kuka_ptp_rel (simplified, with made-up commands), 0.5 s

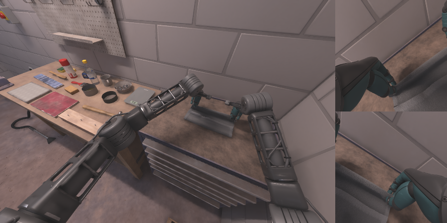R joints 63 9 -34 67 18 -86 32, 734 -129 130, 1 0 -100, 100 -10 1, 2, tips 17 42 122, 21 59 125, 4 58 124, -13 55 122. L joints 77 11 -59 55 43 -72 32, 755 78 130, 1 0 -100, -100 10 -1, 0, tips 15 -37 125, 21 -54 126, 3 -51 126, -12 -47 121. Torso joints 310. Base. Head 24 47. Camera 233 32 595, 62 28 -73, 41 -91 0

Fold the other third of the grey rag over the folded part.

R: PTP_REL {A1 -1.69, A2 1.41, A3 0.40, A4 6.13, A5 0.16, A6 -3.84, A7 1.04}
R: GRIP(0.0)
R: SET_index({index_x 0.1, index_y -1.2, index_z -0.7})
R: SET_ring({ring_x 0.0, ring_y -1.3, ring_z 0.0})
L: PTP_REL {A1 -0.85, A2 2.62, A3 0.35, A4 6.57, A5 -0.19, A6 -3.18, A7 2.40}
L: GRIP(0.0)
